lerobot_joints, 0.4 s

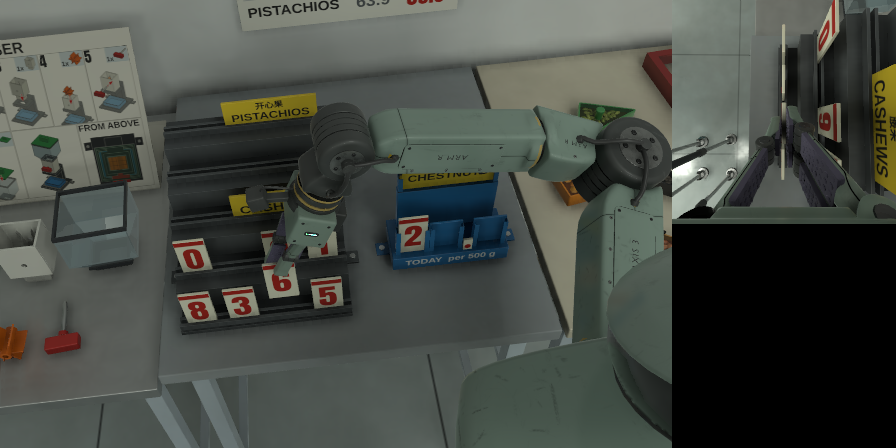R joints 27 100 -71 116 -74 79 4, 581 313 146, 2 39 -92, 100 -4 0, 4. Torso joints 594. Base. Camera -4 275 945, 62 -4 -78, -14 -99 -5
{"j1.pos": 27.4, "j2.pos": 99.9, "j3.pos": -71.0, "j4.pos": 115.9, "j5.pos": -74.5, "j6.pos": 79.5, "j7.pos": 4.2, "grip.pos": 3, "t1.pos": 593.7, "forward.pos": 0.0, "left.pos": 0.0, "turn_left.pos": 0.0}

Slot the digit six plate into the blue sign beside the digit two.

{"j1.pos": 29.7, "j2.pos": 104.9, "j3.pos": -61.8, "j4.pos": 109.4, "j5.pos": -65.5, "j6.pos": 87.4, "j7.pos": 0.0, "grip.pos": 0, "t1.pos": 593.6, "forward.pos": 0.0, "left.pos": 0.0, "turn_left.pos": 0.0}
